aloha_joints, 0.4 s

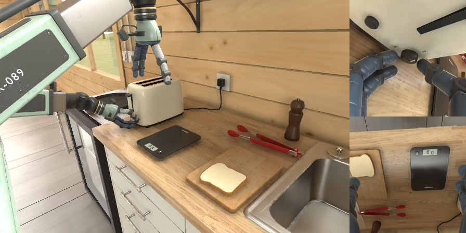R joints -17 115 150 0 -115 -73, 545 -23 311, 0 0 -100, 0 100 0, 126, tips 0 -75 146, 12 74 147, -12 74 147. L joints 28 72 42 63 -49 63, 626 288 38, 77 -35 -54, 21 -66 73, 25, tips 0 21 145, 12 -22 146, -12 -22 146. Torso joints 715. Camera 200 -555 451, 57 72 -40, 77 -64 -6
[0.482, 1.251, 0.042, 1.092, -0.848, 1.098, 0.20, 0.000, 0.021, 0.145, 0.012, -0.022, 0.146, -0.012, -0.022, 0.146, -0.289, 2.008, 0.150, -0.001, -2.008, -1.282, 1.00, 0.000, -0.075, 0.146, 0.012, 0.074, 0.147, -0.012, 0.074, 0.147, 0.715]

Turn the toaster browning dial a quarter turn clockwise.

[0.476, 1.249, 0.044, 1.093, -0.841, 1.098, 0.22, 0.000, 0.022, 0.146, 0.012, -0.023, 0.147, -0.012, -0.021, 0.146, -0.289, 2.008, 0.150, -0.001, -2.008, -1.282, 1.00, 0.000, -0.075, 0.146, 0.012, 0.074, 0.147, -0.012, 0.074, 0.147, 0.715]
